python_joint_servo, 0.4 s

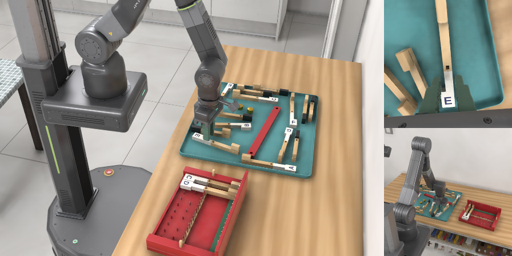R joints 6 47 109 0 24 11, 436 -107 43, 0 0 -100, -29 -96 0, 20. Torso joints 483. Base. Camera 610 -1197 965, -16 76 -63, 98 20 -1
arm.servo_j([0.109, 0.816, 1.897, -0.004, 0.424, 0.187])
arm.gripper.move(0.020)
torso.move(0.483)
base.move(0.000, 0.000, 0.000)

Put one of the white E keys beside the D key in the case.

arm.servo_j([0.108, 0.869, 1.892, -0.004, 0.377, 0.188])
